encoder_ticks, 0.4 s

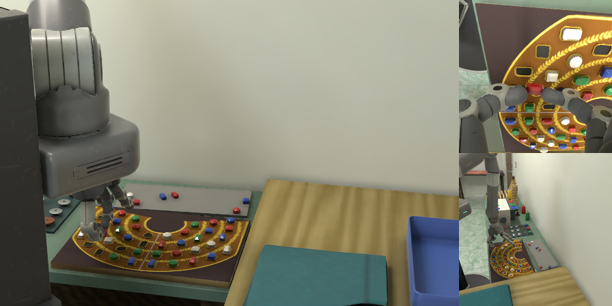R joints -60 55 -5 135 29 -13 -1, 276 234 66, 13 -8 -99, 79 60 6, 18, tips 0 -23 158, 30 118 162, 0 19 160, -30 115 165. Torso joints 900. Base. Camera -590 -1088 892, 64 67 -37, 73 -68 2
1360,2679,1992,3579,2375,1902,2034,18,0,-23,158,30,118,162,0,19,160,-30,115,165,900,0,0,2048

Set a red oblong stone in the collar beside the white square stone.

1353,2682,2005,3598,2374,1878,2064,15,0,-21,157,30,119,162,0,17,159,-30,121,160,899,0,0,2048
